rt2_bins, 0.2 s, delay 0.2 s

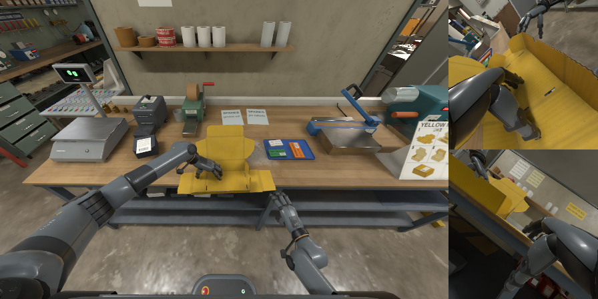R 427 -244 836, 70 17 -70, 68 17 72, 96, tips 17 -13 122, 29 107 123, 6 107 125, -18 107 121. L 571 82 877, 2 -2 -100, -1 100 -2, 96, tips 18 10 122, 29 -106 123, 6 -107 125, -18 -107 121. Base. Head 0 46. Camera 126 1 1535, 70 0 -71, 0 -100 0

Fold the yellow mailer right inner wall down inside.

0 138 129 111 129 122 123 0 128 128 128 128 128 128 128 128 128 128 128 128 128 128 128 128 128 128 0 128 128 128 128 128 128 128 128 128 128 128 128 128 128 128 128 128
